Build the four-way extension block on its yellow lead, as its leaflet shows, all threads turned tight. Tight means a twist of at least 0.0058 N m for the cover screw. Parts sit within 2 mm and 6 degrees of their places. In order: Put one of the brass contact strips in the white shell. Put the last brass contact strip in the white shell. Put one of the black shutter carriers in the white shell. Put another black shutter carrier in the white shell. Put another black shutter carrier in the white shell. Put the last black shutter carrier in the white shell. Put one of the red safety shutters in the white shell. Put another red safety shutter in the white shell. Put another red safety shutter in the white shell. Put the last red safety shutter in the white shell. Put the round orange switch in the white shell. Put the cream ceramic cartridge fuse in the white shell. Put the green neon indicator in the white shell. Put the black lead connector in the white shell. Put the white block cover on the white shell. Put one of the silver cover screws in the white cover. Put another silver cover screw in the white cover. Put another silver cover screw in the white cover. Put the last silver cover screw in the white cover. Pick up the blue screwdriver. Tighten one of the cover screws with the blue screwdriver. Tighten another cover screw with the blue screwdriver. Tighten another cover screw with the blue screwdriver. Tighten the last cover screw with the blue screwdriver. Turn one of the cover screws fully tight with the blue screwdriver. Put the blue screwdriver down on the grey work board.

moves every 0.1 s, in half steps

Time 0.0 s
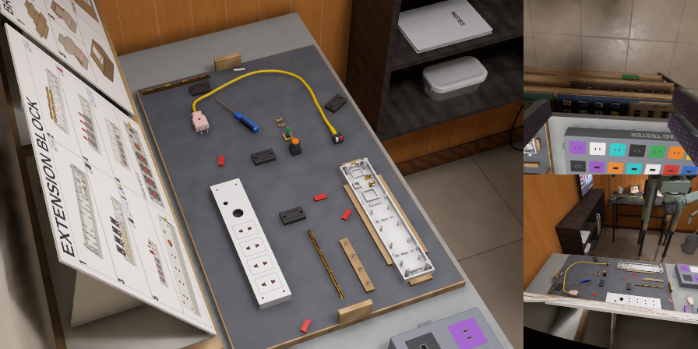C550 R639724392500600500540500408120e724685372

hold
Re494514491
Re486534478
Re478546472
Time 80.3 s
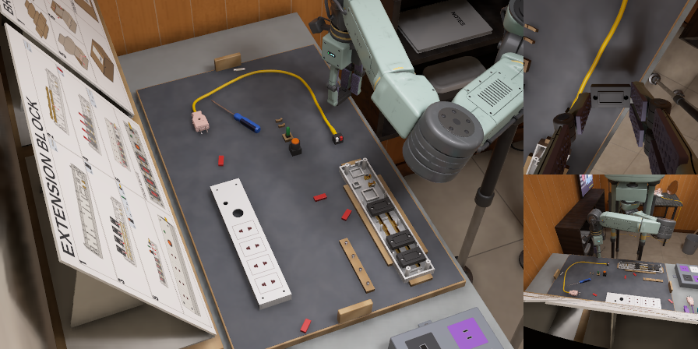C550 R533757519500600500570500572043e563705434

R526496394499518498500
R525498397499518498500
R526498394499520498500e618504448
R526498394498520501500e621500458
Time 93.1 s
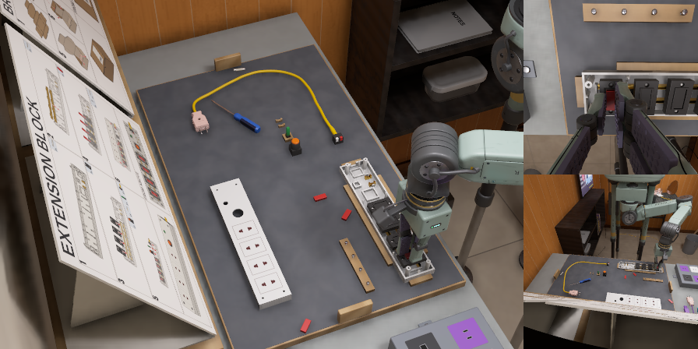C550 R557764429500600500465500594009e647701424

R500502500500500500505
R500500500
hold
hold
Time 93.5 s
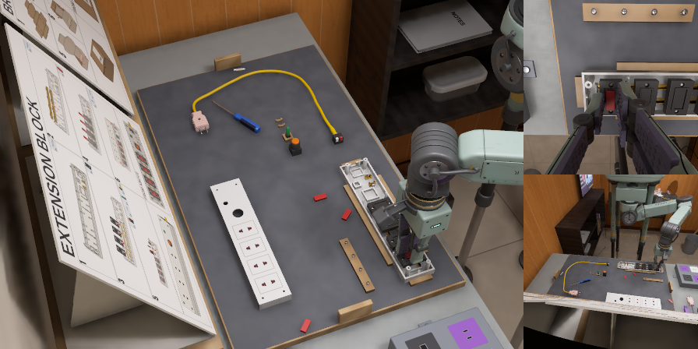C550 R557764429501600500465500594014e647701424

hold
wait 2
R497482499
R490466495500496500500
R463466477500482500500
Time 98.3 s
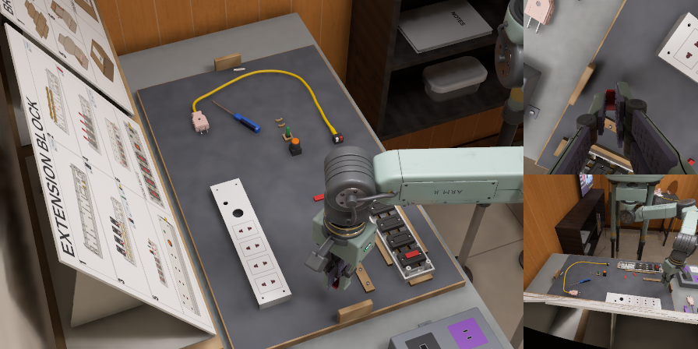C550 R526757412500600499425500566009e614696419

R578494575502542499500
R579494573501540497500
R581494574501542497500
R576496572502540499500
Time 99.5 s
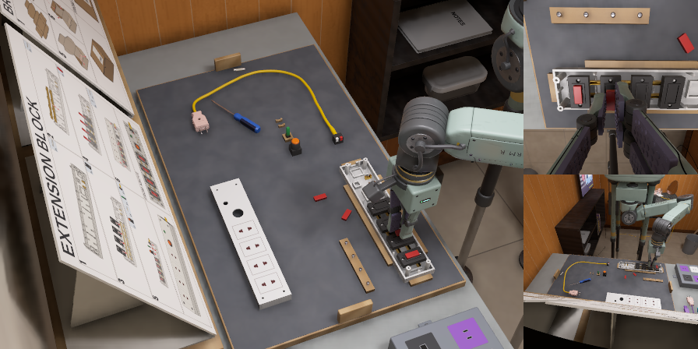C550 R554760438500600500465500594009e643698423

R499508498504500507500
R499516498510500511500
R501518497510500511500
R500514500507500508500
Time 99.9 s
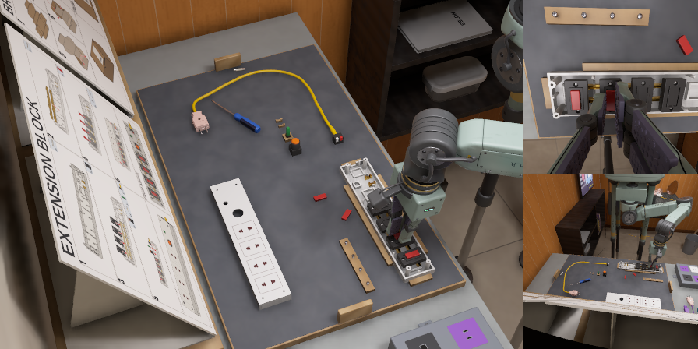C550 R554763438494600506465492594009e647703423

R500508500
R500506500
R502502499
R502502499
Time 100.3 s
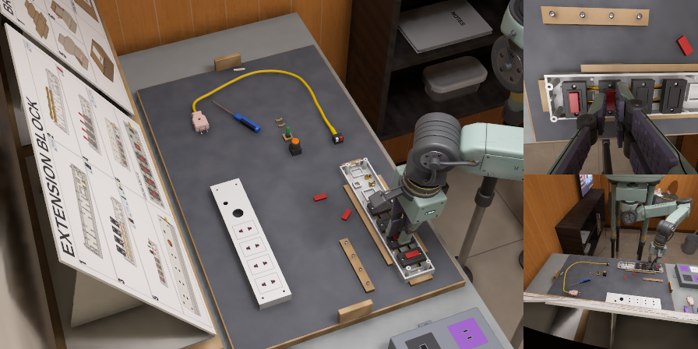C550 R554764438492599506466491594009e648704423

R504502499497500497500
R502502499496500495500
R501502502492500490500
R496502501489500487500
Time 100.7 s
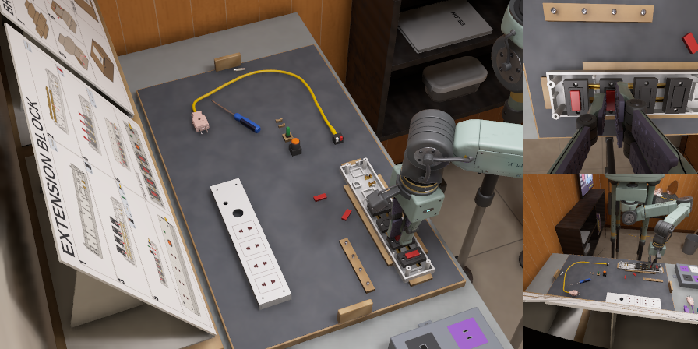C550 R554764438497600502465497594009e646702423

hold
R498502501
hold
hold
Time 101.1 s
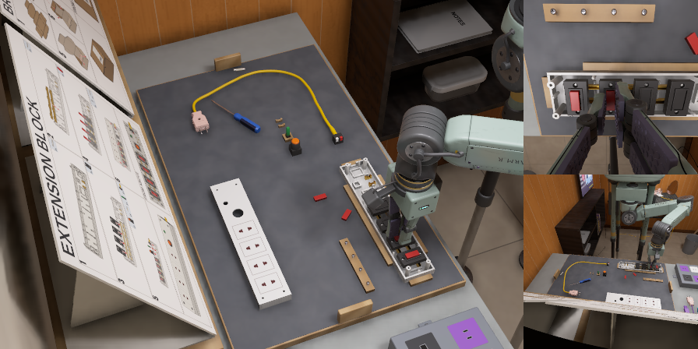C550 R554765438500600500465500594009e643700422

hold
hold
R500500500500500500505
hold
hold
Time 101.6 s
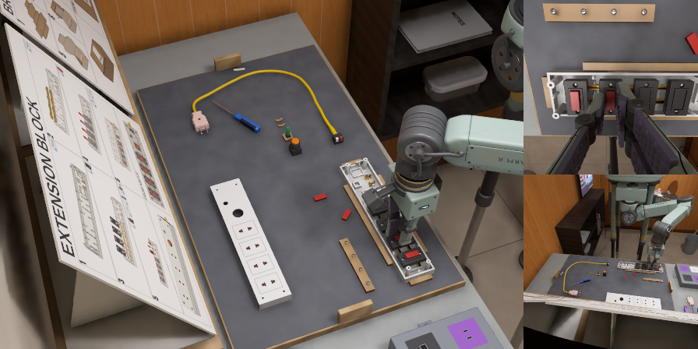C550 R554765438500600500465500594014e643700422

hold
hold
hold
R497482503
R490466508
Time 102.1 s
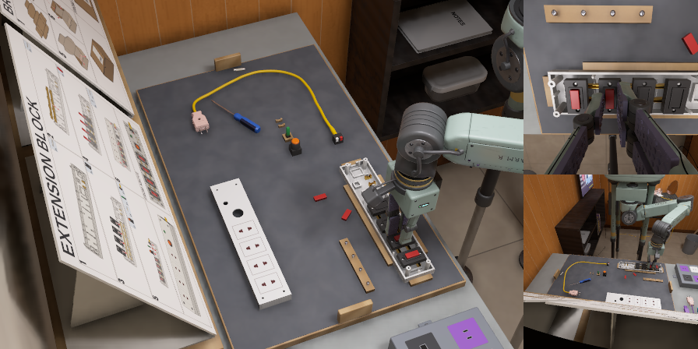C550 R553762438500600500465500594014e643699422

R466468526
R440482547500500500505
R420492562
R415498568500500500510
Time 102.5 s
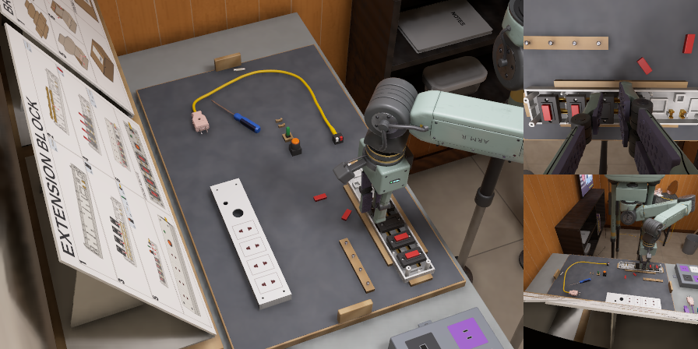C550 R540759449500600500465500594022e629695421

R414502571e386494493
R415504568
R418512565500502500500
R428520557
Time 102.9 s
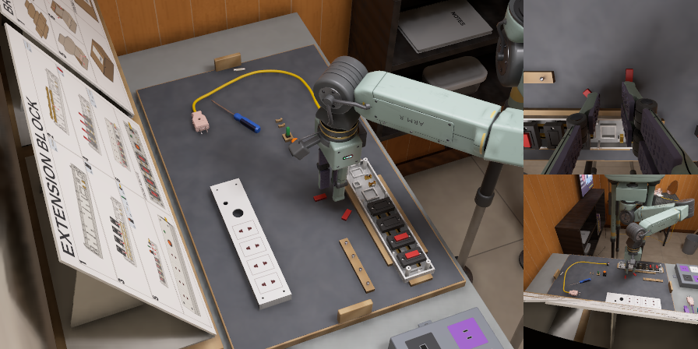C550 R523760463501600500466501594024e606693421

R455532536
R482536515
R498524501
hold
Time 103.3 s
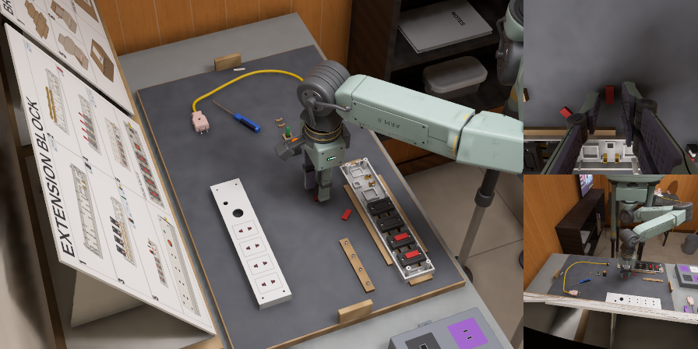C550 R519766466501600500466500594024e597695422

hold
hold
R502508499
R502518499
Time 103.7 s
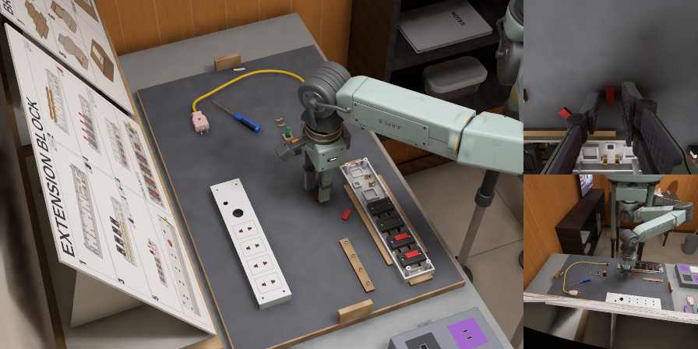C550 R520767466500600500466500594024e597696421

R502522499
R502520499501500502500
R500510500
hold
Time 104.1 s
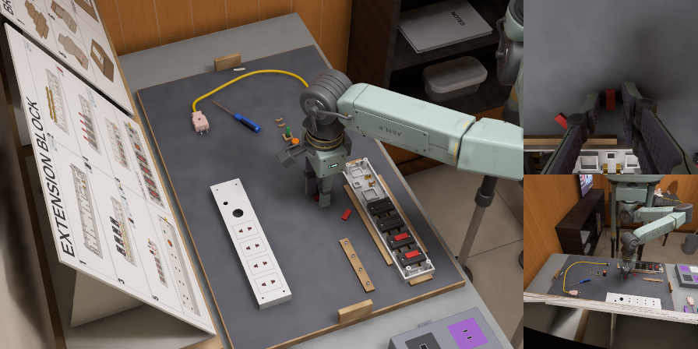C550 R520770466500600500466500594024e598697421

hold
R500500500500500500483
hold
hold
hold
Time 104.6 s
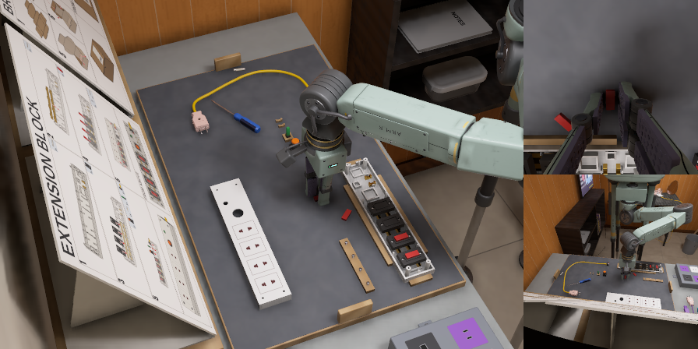C550 R520770466500600500466500594013e598697421

hold
hold
hold
R500500500500500500497
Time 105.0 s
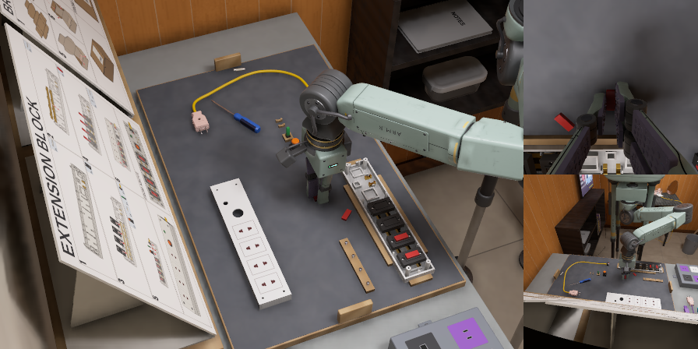C550 R520770466500600500466500594009e598697421

hold
hold
hold
hold
R499484498
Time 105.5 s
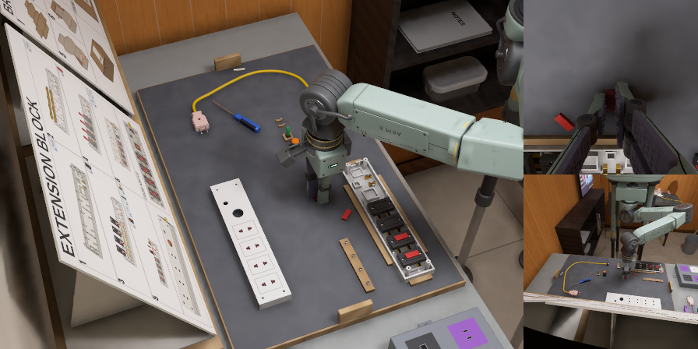C550 R520770466500600500466500594009e598697421

R503466497
R514446491
R532440483
R558450466
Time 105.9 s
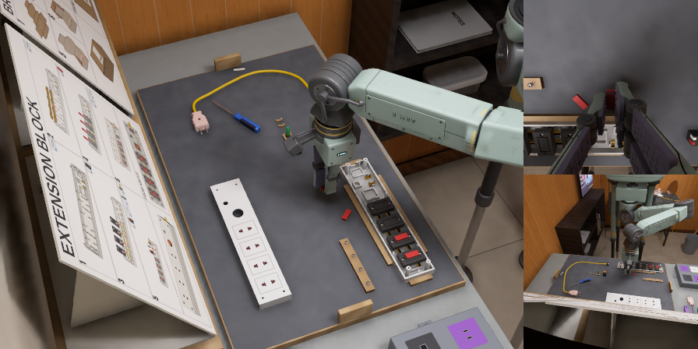C550 R524759463499600500466500594009e603693421

R580472455
R590486447
R590490447
R585496451499498498500
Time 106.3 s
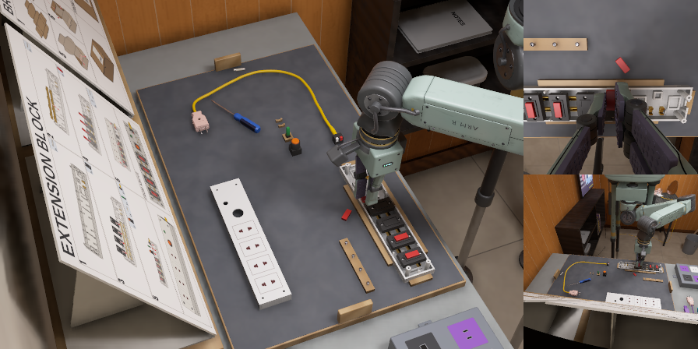C550 R542756452499600500466499594009e625693421

R573506459
R546520474
R519530487
R503524497
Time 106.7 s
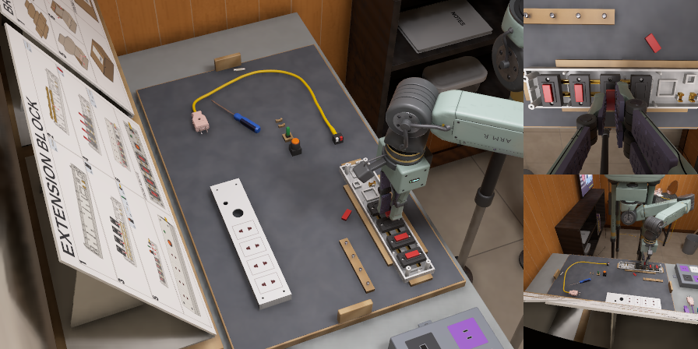C550 R550760447500600500465500594009e637696422

hold
hold
hold
R500508500506502504500
R500516500510502511500
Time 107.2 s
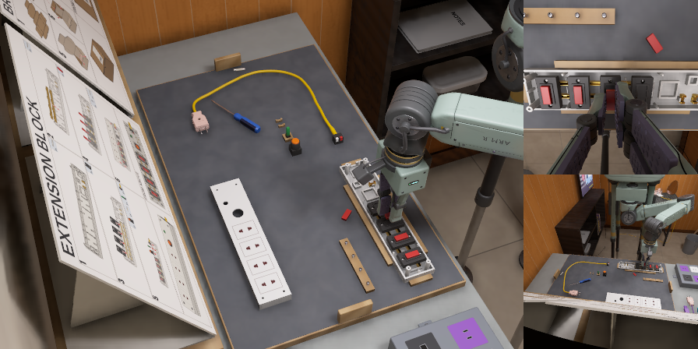C550 R550761448499600501466499594009e638697422

R499516498509500514500
R499512498505500509500
R500508500
R500506500503500501500e506512498
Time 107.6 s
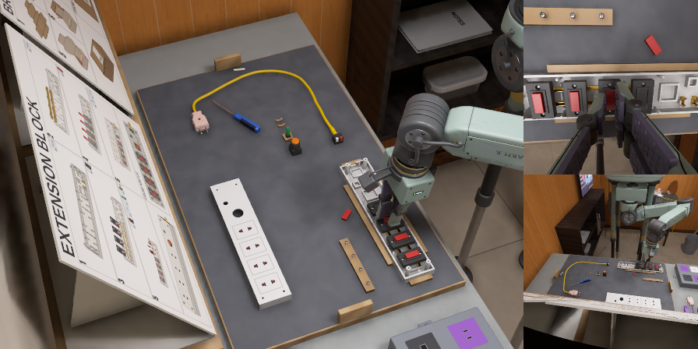C550 R550764447492600506466492594009e643702422

R502504499e504512499
R504502499500500500500
R504502499497500497500
R502502499494500494500
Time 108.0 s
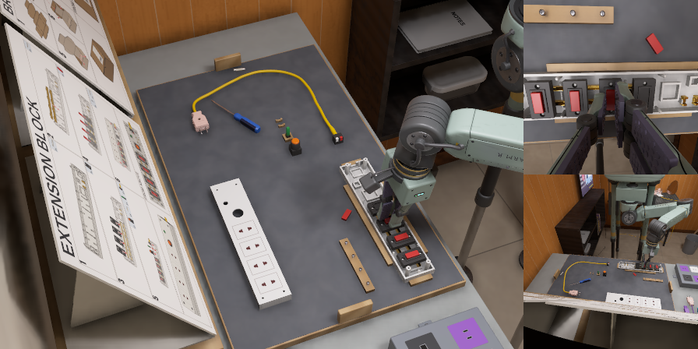C550 R551764447493600506466492594009e643703421

R498500501492500490500
R496502501490500489500
R496502501493500492500
R499502503
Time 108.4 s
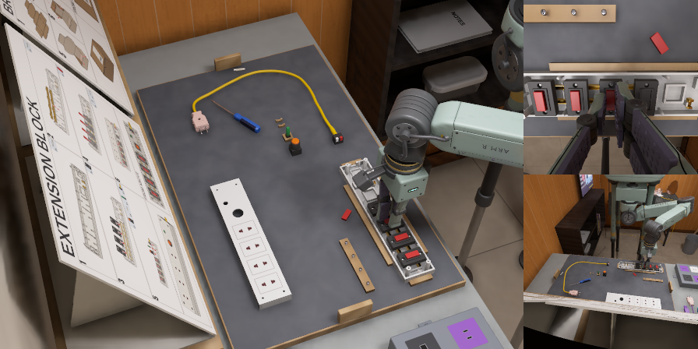C550 R550764447499600500466500594009e637699421

hold
hold
R500502500500500500505
R500500500
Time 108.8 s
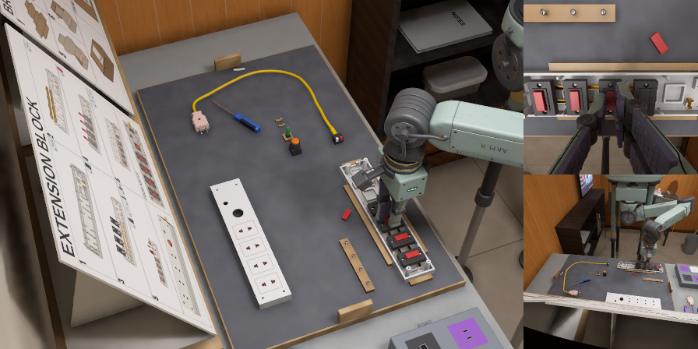C550 R550764447499600500466500594009e637699421

hold
hold
hold
hold
R494484502500496500500
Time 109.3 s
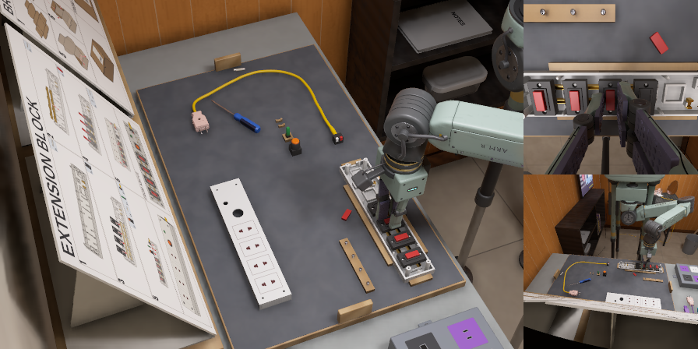C550 R550764447500600500466500594014e637699421

R485470505500486500500
R458474514499458498500
R430488523499428498505e418472493
R415504528500416500500e401486493
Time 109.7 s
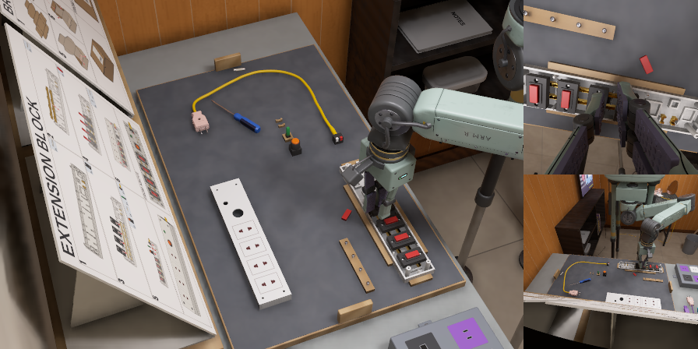C550 R542760450500600500441500581016e628693421

R416514528500416500500e403516488
R447526518500446500500e437530487
R478534509501476502500e472530490
R496526501501494502500
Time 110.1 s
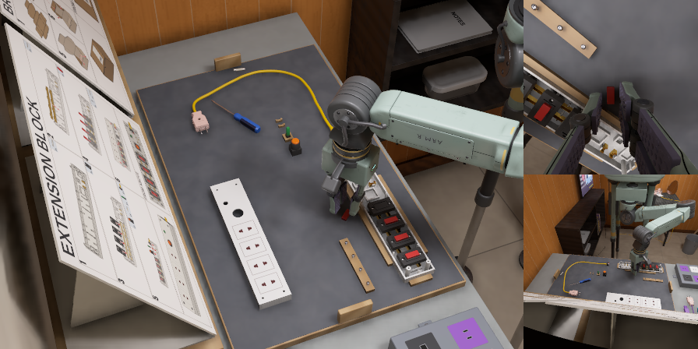C550 R530765454501600500414501551019e613697419

hold
hold
hold
R500508500498500501500
R500516500
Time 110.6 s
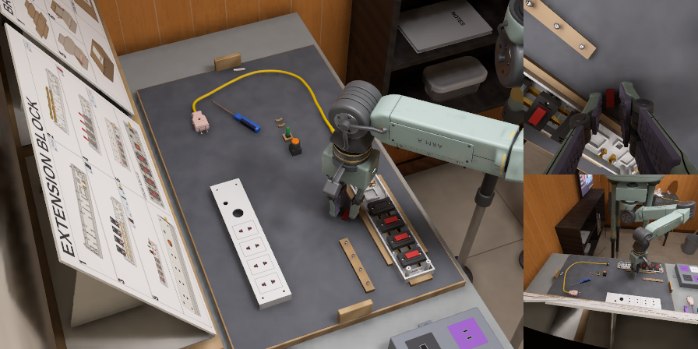C550 R531766454500600500414500550019e613698418

R500520500
R501520497
hold
R500504500
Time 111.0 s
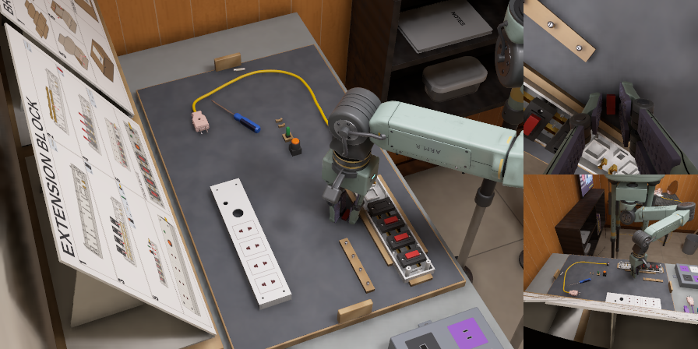C550 R531770454500600500414500550019e613700418

hold
R500500500500500500488
R500500500
hold
